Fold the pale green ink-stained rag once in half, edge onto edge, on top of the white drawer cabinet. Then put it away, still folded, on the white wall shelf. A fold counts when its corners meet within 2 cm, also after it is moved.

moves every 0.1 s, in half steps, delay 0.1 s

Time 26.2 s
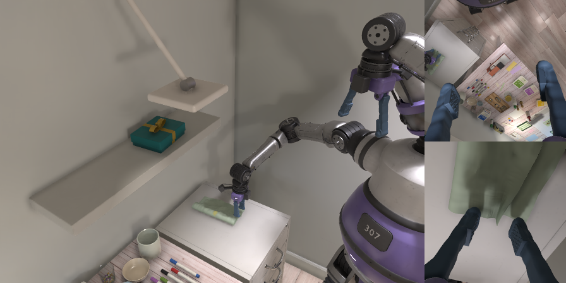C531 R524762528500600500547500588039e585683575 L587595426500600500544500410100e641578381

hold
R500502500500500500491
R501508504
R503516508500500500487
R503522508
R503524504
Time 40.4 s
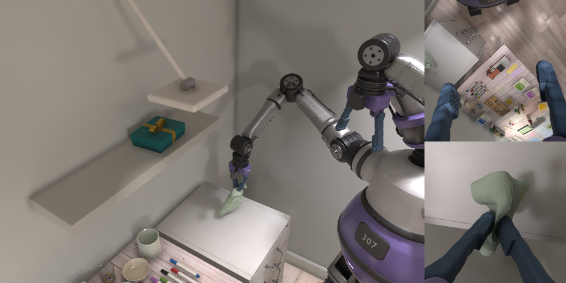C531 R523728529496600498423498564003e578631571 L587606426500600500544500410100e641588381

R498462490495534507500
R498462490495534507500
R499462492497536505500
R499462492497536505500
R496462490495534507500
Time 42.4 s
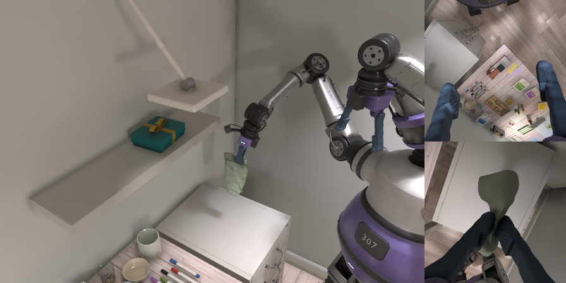C531 R521685520472596506546508589003e596608564 L587606426500600500544500410100e641588381

R493460495491534506500e503502506
R491462495491534508500e506494499
R491462497489534506500e507490493
R489462496489532506500e504500501
R488462498487532506500e501506506
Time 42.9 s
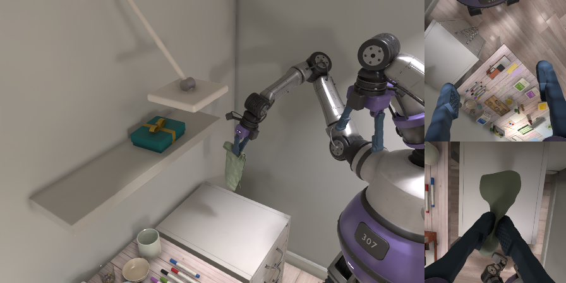C531 R519674519469595507571518568003e598607564 L587606426500600500544500410100e641588381

R488462498487532506500e504498499
R488460498487532508500e505492495
R489460496487532508500e502498500
R489462498487532506500e498504502
R488462500487534506500e498500498
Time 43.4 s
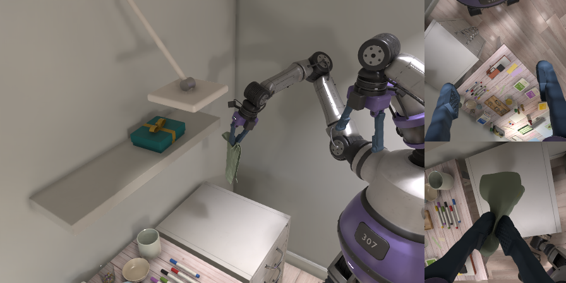C531 R515663518464593506586531540003e598607564 L587606426500600500544500410100e641588381

R488462498487534506500e495500497
R487462496487532508500e494500499
R489462498487532508500e499492492
R488460498487532506500e502486486
R488462498487532506500e496494490
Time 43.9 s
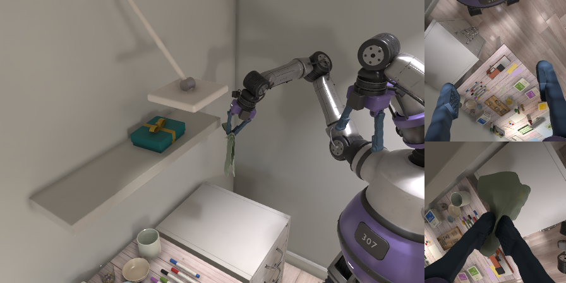C531 R512652518460592506592539507003e598606563 L587606426500600500544500410100e642588381

R489462498487532506500e493498495
R488462498487532506500e496490488
R488462498487532506500e499484484
R489460498487534508500e496490488
R489462498489532508500e490496491
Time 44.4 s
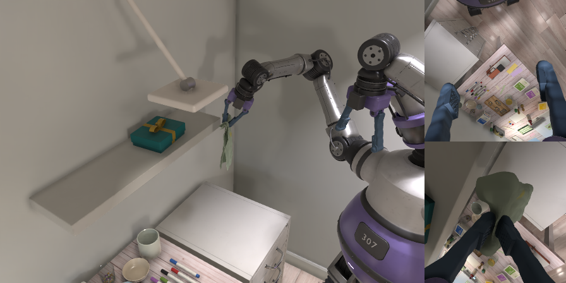C531 R509642517457590507586543473003e597604560 L587606426500600500544500410100e641588381

R490466500489528506500
R490472500489524506500
R494478499492518503500
R496486499496512503500
hold
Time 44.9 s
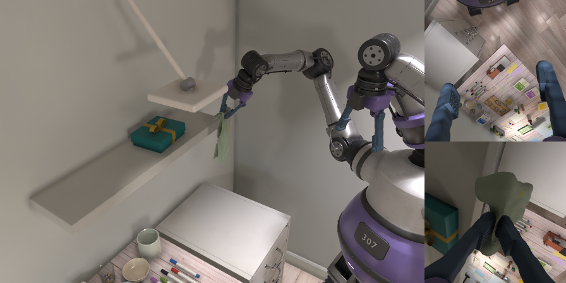C531 R506634517455589509575544451003e596601557 L587606426500600500544500410100e641588381

hold
hold
hold
hold
hold
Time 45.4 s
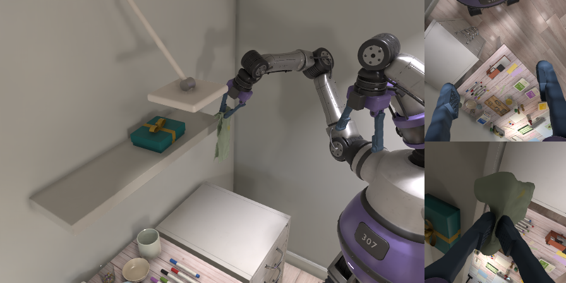C531 R506633517454588510574544450003e596600556 L587606426500600500544500410100e641588381

hold
hold
hold
hold
hold
R489500508500502502500
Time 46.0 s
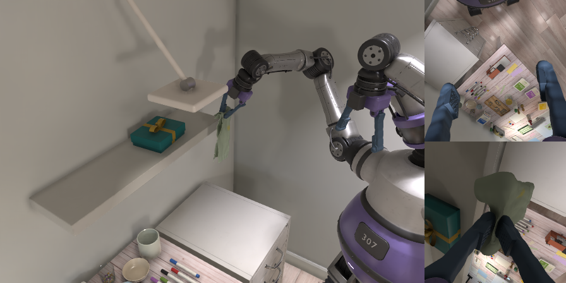C531 R506633517454588510574544450003e596600556 L587606426500600500544500410100e641588381

R475500518503502504500
R459502531505500505500
R446504540506500509500
R442506542506500511500
R442506542508500511500
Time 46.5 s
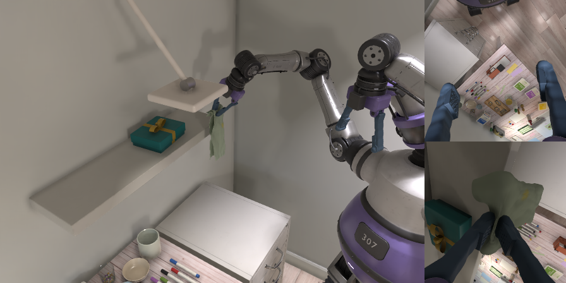C531 R498634523451586512572548451003e593602556 L587606426500600500544500410100e641588381

R442508540508500511500
R444510538508500513500
R447514537508500513500
R449516537506500513500
R451516535506500513500e479518506
